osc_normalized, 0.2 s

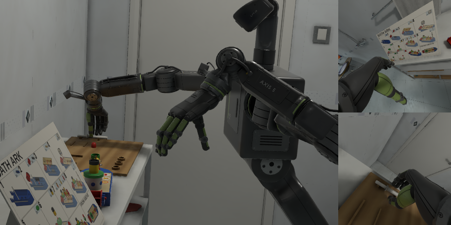R 543 -587 39, 0 1 -100, -17 -98 -1, 33, tips 15 24 124, 21 72 125, 4 72 125, -12 72 122, -28 75 109. L 296 400 268, -1 0 -100, -94 -35 0, 96, tips 15 12 123, 21 -106 124, 4 -106 125, -13 -107 122, -28 -104 102. Base. Camera 456 1646 613, -10 -97 -21, -99 8 6

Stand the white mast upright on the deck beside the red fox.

[0.001, -0.002, -0.048, 0.000, 0.000, 0.000, 0.29, -0.001, -0.034, 0.002, 0.000, 0.019, 0.001, -0.003, 0.006, 0.001, 0.000, 0.000, 0.000, 0.000, 0.000, 0.000, 0.002, 0.000, 0.000, 0.000, 0.000, 0.000, -1.00, 0.000, 0.000, 0.000, 0.000, 0.000, 0.000, 0.000, 0.000, 0.000, 0.000, 0.000, 0.000, 0.000, 0.000, 0.000, 0.000, 0.000, 0.000]
